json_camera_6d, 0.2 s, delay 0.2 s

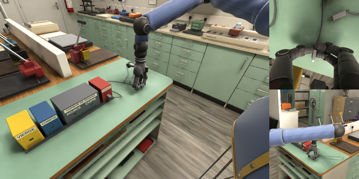R 29 -11 843, -2 84 55, 44 -48 76, 3, tips 0 -13 158, 15 12 158, -15 12 159. Camera 512, 1 -80 -61
{"arm": {"position": [0.029, -0.011, 0.843], "rotation": [-0.898, -0.253, 0.361, 0.441, -0.484, 0.756], "gripper": 0.003, "thumb": [0.000, -0.013, 0.158], "index": [0.015, 0.012, 0.158], "middle": [-0.015, 0.012, 0.159]}}

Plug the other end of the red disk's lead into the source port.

{"arm": {"position": [0.030, -0.029, 0.829], "rotation": [-0.896, -0.302, 0.325, 0.438, -0.481, 0.760], "gripper": 0.000, "thumb": [0.000, -0.002, 0.152], "index": [0.015, 0.005, 0.155], "middle": [-0.015, 0.002, 0.155]}}
